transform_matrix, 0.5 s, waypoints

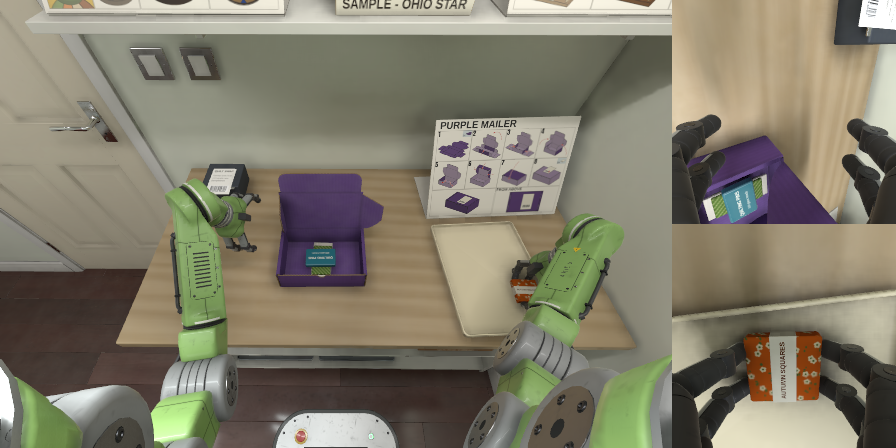R 446 -510 19, 0 0 -100, -100 3 0, 58, tips 18 -37 146, 18 37 146, -18 37 146, -18 -37 146. L 579 230 138, 49 -10 -87, 87 -5 50, 110, tips 18 63 147, 18 -63 146, -18 -63 146, -18 64 146. Base. Head 0 53. Camera 107 -1 762, 60 0 -80, 0 -100 0
right matrix: -0.035 -0.999 -0.003 0.446 -0.999 0.035 0.002 -0.510 -0.002 0.003 -1.000 0.019; gripper: 0.058; thumb: 0.018 -0.037 0.146; index: 0.018 0.037 0.146; middle: -0.018 0.037 0.146; ring: -0.018 -0.037 0.146
left matrix: 0.095 0.866 0.491 0.579 0.994 -0.052 -0.101 0.230 -0.061 0.498 -0.865 0.138; gripper: 0.110; thumb: 0.018 0.063 0.147; index: 0.018 -0.063 0.146; middle: -0.018 -0.063 0.146; ring: -0.018 0.064 0.146
base: 0.000 0.000 0.000
head: 0.001 0.923

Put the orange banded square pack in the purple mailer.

right matrix: -0.141 -0.990 0.000 0.448 -0.990 0.141 0.003 -0.489 -0.002 0.000 -1.000 0.069; gripper: 0.043; thumb: 0.018 -0.013 0.140; index: 0.018 0.002 0.136; middle: -0.018 0.004 0.136; ring: -0.018 -0.003 0.136
left matrix: 0.095 0.866 0.491 0.579 0.993 -0.052 -0.102 0.229 -0.063 0.498 -0.865 0.138; thumb: 0.018 0.063 0.146; ring: -0.018 0.063 0.146
